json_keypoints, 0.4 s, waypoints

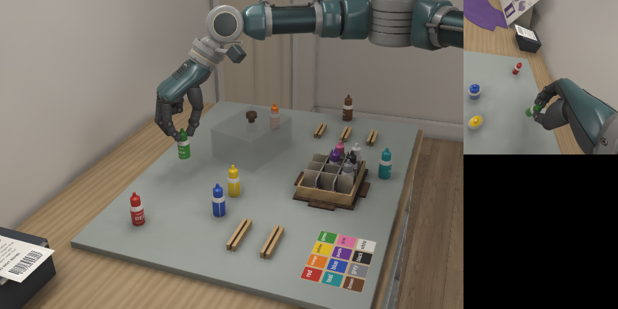R 708 -133 127, 0 1 -100, 70 72 1, 12, tips 15 33 123, 24 60 125, 7 60 125, -9 40 63, -21 39 57. Base. Camera 222 691 596, 37 -79 -48, -92 -40 -5
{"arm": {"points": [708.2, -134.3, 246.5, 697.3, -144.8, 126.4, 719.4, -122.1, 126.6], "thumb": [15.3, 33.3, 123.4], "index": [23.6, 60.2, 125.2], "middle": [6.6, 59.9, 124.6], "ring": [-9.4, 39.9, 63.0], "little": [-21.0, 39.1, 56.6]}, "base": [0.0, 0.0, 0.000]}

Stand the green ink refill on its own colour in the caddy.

{"arm": {"points": [626.1, -176.5, 284.4, 618.7, -182.8, 164.3, 632.6, -168.5, 164.4], "thumb": [15.2, 37.7, 122.2], "index": [23.2, 58.0, 124.6], "middle": [6.5, 58.2, 123.9], "ring": [-9.4, 39.9, 59.0], "little": [-20.1, 40.2, 53.9]}, "base": [0.0, -0.1, 0.000]}
